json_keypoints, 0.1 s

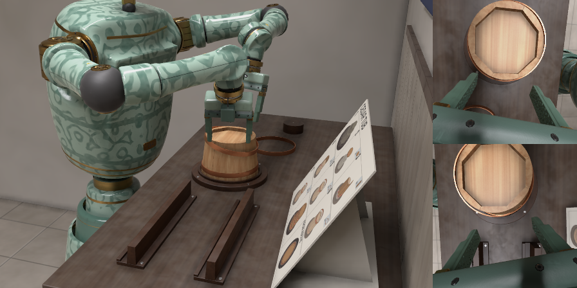R 470 -75 149, -13 28 -95, 89 45 1, 85. L 412 84 154, -4 -26 -96, -99 -8 6, 85. Base. Camera 1056 -1100 586, -48 80 -36, 85 52 2
{"right": {"points": [485.4, -108.2, 263.0, 422.9, -98.4, 148.5, 516.4, -51.7, 149.1]}, "left": {"points": [416.7, 115.3, 270.2, 359.9, 79.4, 157.6, 464.8, 88.0, 151.3]}, "base": [0.0, 0.0, 0.000]}

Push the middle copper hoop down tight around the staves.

{"right": {"points": [485.2, -108.6, 262.9, 422.9, -98.9, 148.3, 516.3, -52.0, 149.1]}, "left": {"points": [419.8, 135.3, 262.7, 367.9, 96.3, 148.9, 473.1, 101.9, 147.7]}}
